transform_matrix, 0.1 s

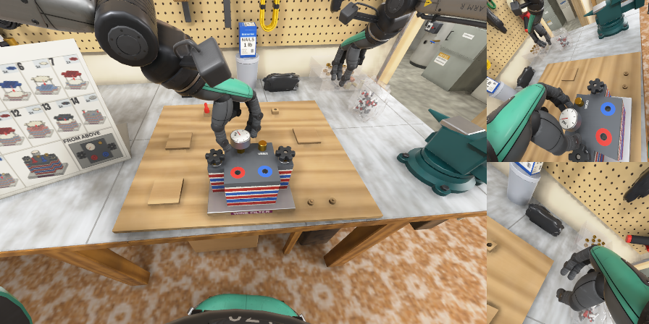R 684 -252 144, 0 0 -100, 99 11 0, 22, tips 15 28 125, 24 66 126, 6 66 125, -10 40 66, -21 39 60. L 385 28 160, -5 -8 -100, -73 68 -2, 46, tips 15 -16 124, 24 -77 126, 7 -77 125, -10 -40 66, -21 -39 59. Base. Head 3 44. Camera 116 4 393, 66 4 -75, 5 -100 0
right matrix: -0.113 0.994 -0.004 0.684 0.994 0.113 0.000 -0.252 0.001 -0.004 -1.000 0.144; gripper: 0.022; thumb: 0.015 0.028 0.125; index: 0.024 0.066 0.126; middle: 0.006 0.066 0.125; ring: -0.010 0.040 0.066; little: -0.021 0.039 0.060
left matrix: -0.679 -0.732 -0.053 0.385 -0.728 0.681 -0.084 0.028 0.097 -0.018 -0.995 0.160; gripper: 0.046; thumb: 0.015 -0.016 0.124; index: 0.024 -0.077 0.126; middle: 0.007 -0.077 0.125; ring: -0.010 -0.040 0.066; little: -0.021 -0.039 0.059
base: 0.000 0.000 0.000
head: 0.054 0.766

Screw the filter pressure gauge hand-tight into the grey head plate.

right matrix: -0.112 0.994 -0.003 0.684 0.994 0.112 0.000 -0.252 0.001 -0.003 -1.000 0.145; gripper: 0.023; middle: 0.006 0.065 0.125; little: -0.022 0.039 0.060
left matrix: -0.382 -0.924 -0.014 0.384 -0.920 0.381 -0.087 0.028 0.085 -0.020 -0.996 0.159; thumb: 0.016 -0.016 0.124; index: 0.024 -0.078 0.125; little: -0.021 -0.040 0.059
head: 0.053 0.764
